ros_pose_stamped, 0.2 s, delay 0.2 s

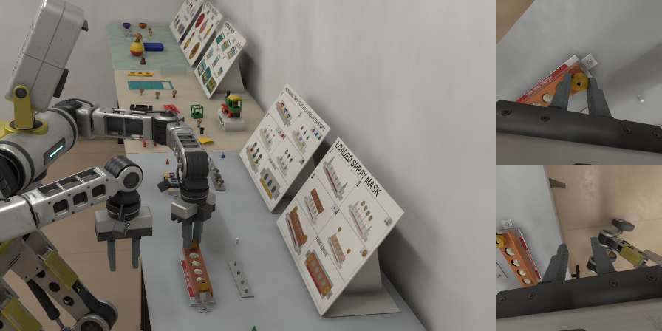R 389 -276 122, 0 0 -100, -88 -48 0, 36. L 483 -51 58, 0 0 -100, 46 89 0, 25. Base. Camera 771 -1322 864, -12 90 -41, 98 16 7
right_pose: {position: {x: 0.3892, y: -0.2765, z: 0.1217}, orientation: {x: 0.860, y: -0.510, z: -0.001, w: 0.001}}
right_gripper: {position: 0.0361}
left_pose: {position: {x: 0.4833, y: -0.0512, z: 0.0576}, orientation: {x: -0.237, y: -0.971, z: 0.002, w: 0.001}}
left_gripper: {position: 0.0250}
base: {forward: 0.0000, left: 0.0000, turn_left: 0.000}

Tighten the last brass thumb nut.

right_pose: {position: {x: 0.3891, y: -0.2764, z: 0.1217}, orientation: {x: 0.860, y: -0.510, z: -0.001, w: 0.001}}
left_pose: {position: {x: 0.4835, y: -0.0504, z: 0.0575}, orientation: {x: -0.627, y: -0.779, z: 0.003, w: -0.001}}
left_gripper: {position: 0.0005}
base: {forward: 0.0002, left: 0.0000, turn_left: 0.000}
